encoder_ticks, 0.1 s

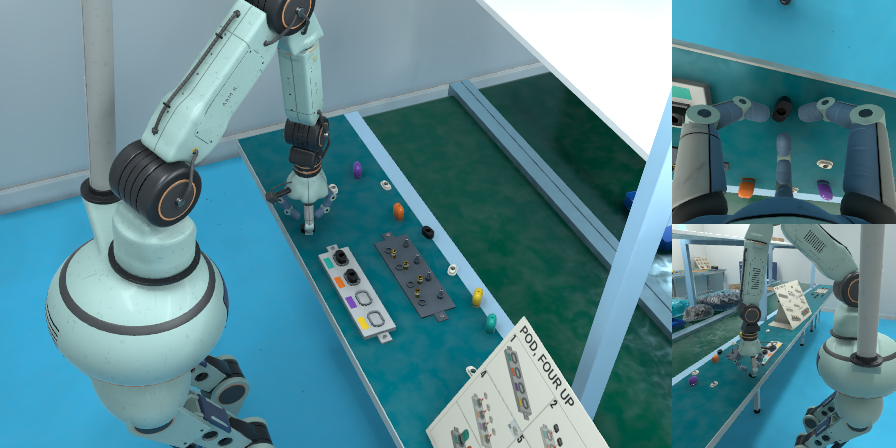R joints -24 37 128 -23 9 -26, 311 154 25, 0 -1 -100, 30 95 -1, 36, tips 0 -26 132, 22 13 133, -22 13 133. Torso joints 274. Base. Camera -189 -1161 1348, 29 67 -69, 92 -39 1
1773,2464,3507,1788,2150,1752,36,0,-26,132,22,13,133,-22,13,133,274,0,0,2048

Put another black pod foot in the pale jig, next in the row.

1773,2465,3509,1782,2147,1758,36,0,-26,132,23,13,133,-22,13,133,274,0,0,2048
